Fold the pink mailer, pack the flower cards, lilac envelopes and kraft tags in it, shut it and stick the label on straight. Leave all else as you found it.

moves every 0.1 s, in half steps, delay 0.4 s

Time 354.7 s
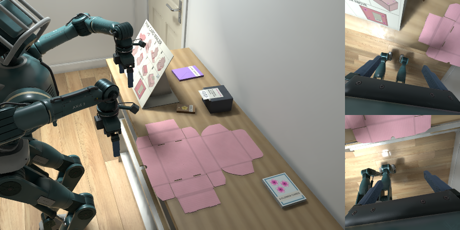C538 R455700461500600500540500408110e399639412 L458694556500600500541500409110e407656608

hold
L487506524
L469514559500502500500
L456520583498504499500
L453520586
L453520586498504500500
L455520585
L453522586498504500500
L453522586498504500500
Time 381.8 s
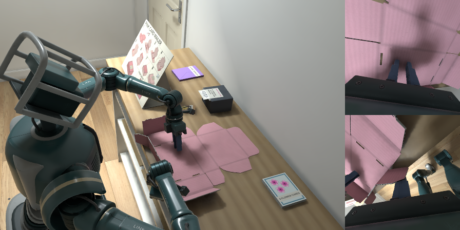C538 R502741444501591541477540411000e516681348 L515744504514595472537469413019e440692553

R515496581494494513500e530492591
R487498579491492520500e526496593
R465500573490490525500e518504590
R449504553492490522500e511504566
R447506531494494515500
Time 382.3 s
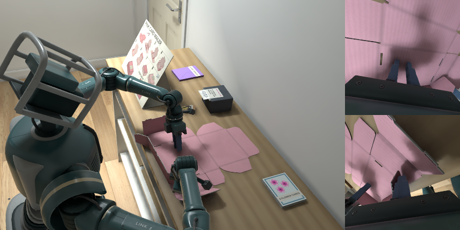C538 R518740456497592540478538410000e522680362 L515744504513595472537469413019e440692553

R467502513497498508500
R491502506500496500500
R524502511503478488500
R546502522506456480500 L497516501
R553502525507448476500 L497480501
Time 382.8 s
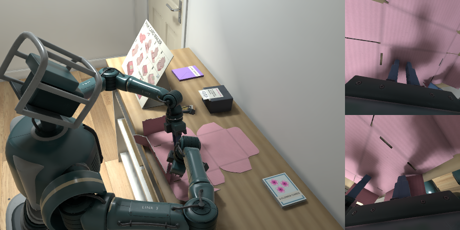C538 R507740470478592532479527406000e525681378 L515744504513595472537469413019e440692553

R553502525506448473500 L494436501
R546504522505452475500 L489402502500498500500
R535510517506462480500 L474404502500494500494
R522522510503478488500 L447436503494480501500
R509530504 L418468502492464502493
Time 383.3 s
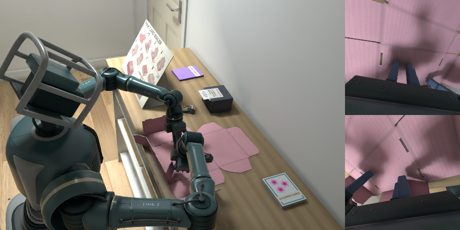C538 R516740474483594529513532406000e525682384 L515741504512595472537469413020e440689553

R502532501 L401492503490458500500
R500528500 L398504500490458500500
R500528500 L397510502492458502500
L400510504492460502490e389496521
L400510504492460502500e383492512
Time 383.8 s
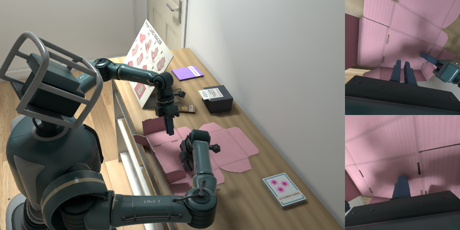C538 R522745478487595528539531413000e525684387 L501723505518594471553466423010e425684560

L407510501492464502500
L441508501493478503500
L483504500496492502500
R500526500499500502500 L502502501
hold
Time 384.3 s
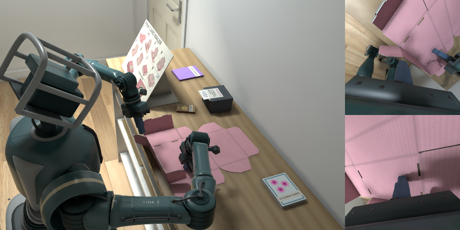C538 R522745478487595529539532413000e525685387 L473724505530592473578460451000e395683565

hold
hold
hold
L505502503
L507502505
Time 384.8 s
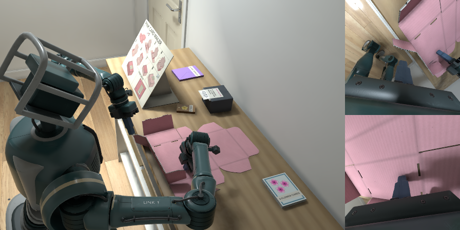C538 R522745478487595530539532414000e525685387 L468725505531591473581460457000e391683564

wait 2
L502502501
hold
L503526502
L511568502
L518584517
L525566541
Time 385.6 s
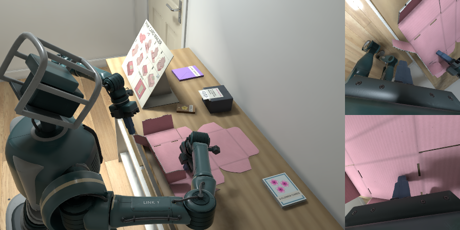C538 R522745478487595530539532414000e525685387 L468725505531591473581460457000e392683564

L535538558
L552514562500498500500
L567514554
L582516529
L584508497498502506500e594506497
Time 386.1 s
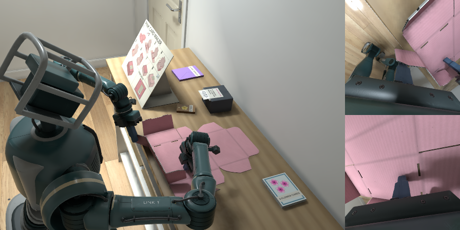C538 R522745478487595530539532414000e525685387 L472739510531591473580459456000e391687564

L578496468496504509500
L561496447494506515500
L539498430491510523500
L515500425490510522500
L494504435491506516500
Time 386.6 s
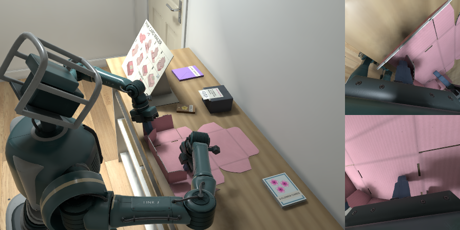C538 R522745478487595529539532414000e525685387 L491740517528592472581461456000e410689564

L486504457495504511500
L492504480
L512502501502514497500
L539500514509538484500
R500502500 L557500522513554477500
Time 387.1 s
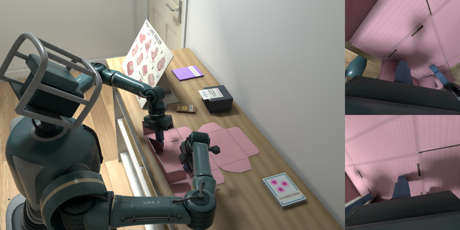C538 R522745478487595529539532414000e525685387 L496740499510593464584472453000e427691559

R501460498e501472498 L561500527517558475500e535490485
R502422489500500500510e500454483 L552484523516552477500
R504402476504500501506 L537456516512540482500
R512422455508500503510 L516442523505524489510
R522454430513500506500 L490438539501510496508
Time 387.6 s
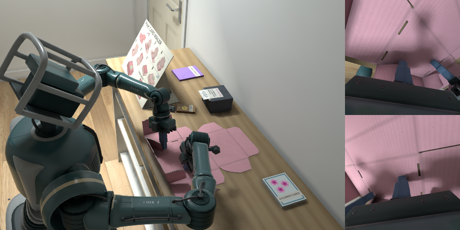C538 R522744478487595528539531413000e525683387 L504740501510594467563469429000e434690556

R527476412516500509516 L468446561499502497514
R527484404518500510500 L453464575498500499500
R529488406517500507508 L447480585496498499520
R529494408517500507500 L447486587
R530510411516498509509e461520412 L450498587497500498512
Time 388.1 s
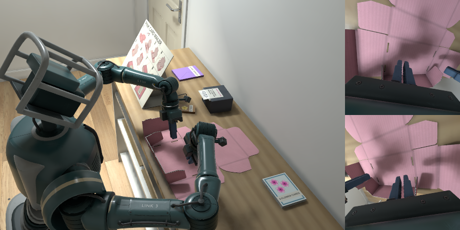C538 R526725466484592536537539416016e523678368 L508727510513595471538468413006e432684558

R533532416518498510500e461520427 L454514585
R527536439513500506500 L465520566497500501500
R515520471 L484512530
R503504495502500501500
hold
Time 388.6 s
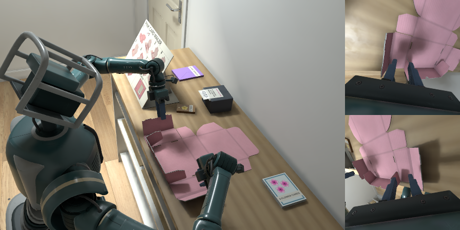C538 R534725440477583550534555424036e513684343 L494723533515594468538465415036e411685564

hold
L500500500
hold
R497500501 L498500499
hold
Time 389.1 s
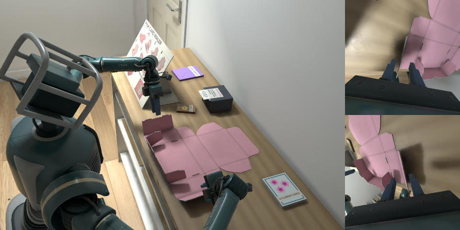C538 R536728435475580554533560427036e512685340 L491725539514593467538464415036e409685564

hold
L500500500
hold
R499502502500500500493 L501504498500500500493
R493520510504500501500 L503522492
R488540521508500503485 L507542486501502498485
R489544524 L509548484
R491532520 L506538487500500500500e503504499
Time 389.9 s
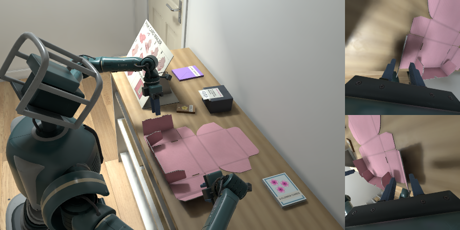C538 R536728435475580554533560427036e511685340 L491725539514593467538464415036e409685564

R494518513 L503522492
hold
hold
R500500500500502500484 L499500502500500500484
hold
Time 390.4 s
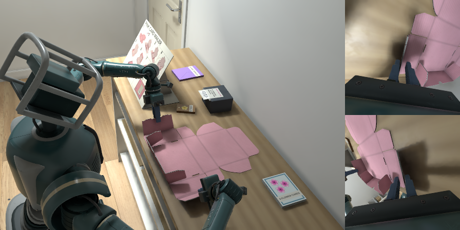C538 R534737440474578557532562429016e513689342 L492735536514593467538464415016e410687564

L500500500
hold
hold
hold
hold
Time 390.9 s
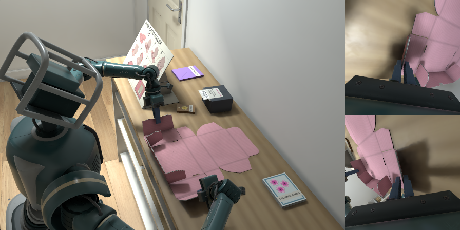C538 R533737440475578557531562429003e512689342 L492735535515593467538464415003e410687564

R501500498
R502500497 L501500498
R508500488 L505500489
R515500479500498500500 L508500478
R515500474 L511500474500498500500
R515500474499498497500 L512500472
R515498474 L512498472
